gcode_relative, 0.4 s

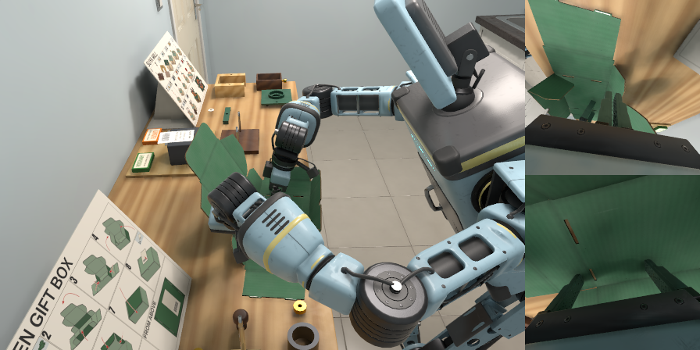R 515 -126 17, 27 -3 -96, 10 99 0, 109. L 587 120 103, 1 -48 -88, 99 -11 7, 5. Base. Camera 521 814 729, 2 -83 -56, -100 1 -4

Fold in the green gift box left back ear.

T1 G91 G1 X0.0 Y0.0 Z0.0 A0.0 B0.0 C0.0 S109.6
T2 G91 G1 X53.2 Y-6.3 Z-30.9 A-1.7 B-1.7 C0.2 S7.2
